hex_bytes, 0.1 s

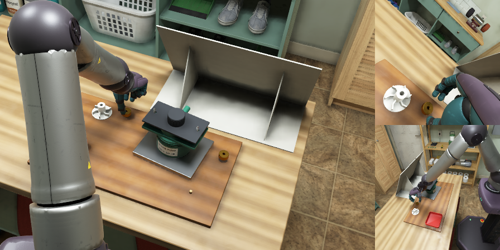R -113 893 894, 0 100 0, 24 0 97, 37, tips 15 21 125, 24 73 125, 7 73 125, -10 41 61, -22 39 55. Base. Camera 1836, 4 73 68, 100 -6 0

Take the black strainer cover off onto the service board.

7567C37397F97F38386778008008008008008008008008008017FB8168047F5819800800800
